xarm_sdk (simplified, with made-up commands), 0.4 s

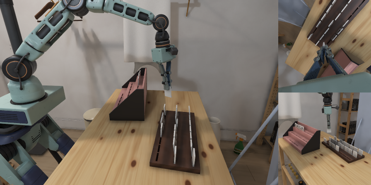R 652 145 189, 14 -1 -99, -65 -76 -8, 4. Base. Camera 647 -647 482, -15 91 -38, 99 15 -3
arm.set_servo_cartesian([651.5, 144.7, 189.4, -175.4, -6.6, -40.9])
arm.set_gripper_position(23)
base.move(0.0, 0.0, 0.0)

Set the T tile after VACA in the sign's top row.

arm.set_servo_cartesian([596.9, 170.3, 225.7, -179.7, -5.2, -0.7])
arm.set_gripper_position(0)
